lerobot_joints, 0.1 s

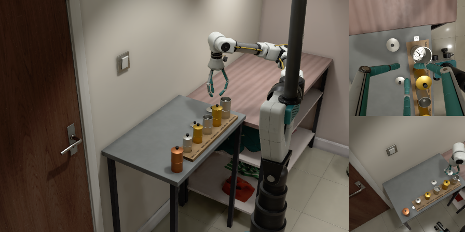R joints 88 73 -70 122 99 -104 -90, 471 -365 157, -3 2 -100, -76 65 4, 43, tips 0 -28 199, 24 14 199, -24 14 199. Torso joints 327. Base. Camera -366 1523 1223, 43 -75 -51, -87 -50 0
{"j1.pos": 88.4, "j2.pos": 73.2, "j3.pos": -70.2, "j4.pos": 121.7, "j5.pos": 98.9, "j6.pos": -104.0, "j7.pos": -90.0, "grip.pos": 25, "thumb_x.pos": 0.0, "thumb_y.pos": -27.7, "thumb_z.pos": 199.1, "index_x.pos": 23.7, "index_y.pos": 14.3, "index_z.pos": 199.4, "middle_x.pos": -24.3, "middle_y.pos": 14.5, "middle_z.pos": 199.4, "t1.pos": 326.7, "forward.pos": 0.0, "left.pos": 0.0, "turn_left.pos": 0.0}

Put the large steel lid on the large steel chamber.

{"j1.pos": 84.9, "j2.pos": 73.7, "j3.pos": -71.7, "j4.pos": 114.2, "j5.pos": 92.4, "j6.pos": -100.8, "j7.pos": -99.1, "grip.pos": 25, "thumb_x.pos": 0.0, "thumb_y.pos": -27.5, "thumb_z.pos": 198.8, "index_x.pos": 24.2, "index_y.pos": 14.4, "index_z.pos": 199.5, "middle_x.pos": -24.7, "middle_y.pos": 14.6, "middle_z.pos": 199.5, "t1.pos": 326.6, "forward.pos": -0.1, "left.pos": -0.1, "turn_left.pos": 0.0}
